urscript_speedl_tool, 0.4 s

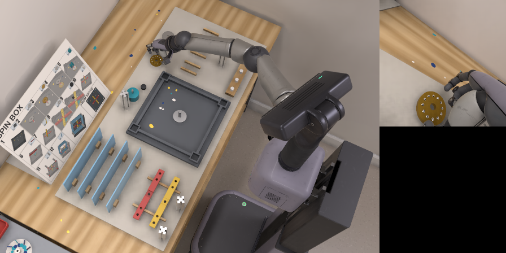R -38 1577 1011, -13 98 -14, -75 0 66, 38, tips 13 5 96, 13 73 96, 5 36 62, -8 34 55. Base. Camera 1608, 6 91 41, 100 -6 0

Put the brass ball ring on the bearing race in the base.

speedl(in_tool([-0.007, 0.000, 0.030, 0.00, 0.00, 0.00]), a=5)
rq_move(135)
set_thumb([0.000, 0.000, 0.000])
set_index([0.000, 0.000, 0.000])
set_middle([0.000, 0.000, 0.000])
set_ring([0.000, 0.000, 0.000])
set_base([0.000, 0.000, 0.000])
